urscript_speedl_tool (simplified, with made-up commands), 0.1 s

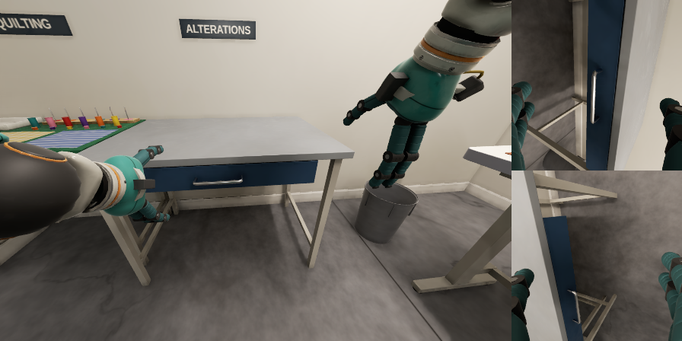R 204 113 303, -5 88 48, 9 48 -87, 126, tips 0 -75 145, 12 74 146, -12 74 146. L -210 201 309, -9 53 85, -5 -85 52, 126, tips 0 76 145, 12 -74 146, -12 -74 146. Base. Head -6 29. Camera 992, 0 48 88, 100 0 0

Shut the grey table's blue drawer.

right: speedl(in_tool([0.014, 0.001, -0.004, 0.06, 0.00, 0.00]), a=5)
right: rq_move(0)
right: set_thumb([0.000, 0.000, 0.000])
right: set_index([0.000, 0.000, 0.000])
right: set_middle([0.000, 0.000, 0.000])
left: speedl(in_tool([0.025, -0.002, -0.053, 0.00, 0.00, 0.00]), a=5)
left: rq_move(0)
left: set_thumb([0.000, 0.000, 0.000])
left: set_index([0.000, 0.000, 0.000])
left: set_middle([0.000, 0.000, 0.000])
set_base([0.000, 0.000, 0.00])
set_head([0.00, 0.00])
